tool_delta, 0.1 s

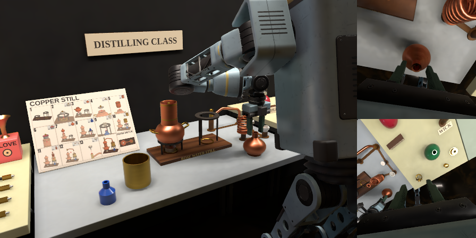R 610 131 1299, 0 100 0, 99 0 13, 50. L 309 411 1054, 0 100 -1, 89 0 46, 50. Base. Camera 1257, -1 31 95, 100 4 0

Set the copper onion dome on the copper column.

R500500500 L500500513500500500500 B500500500
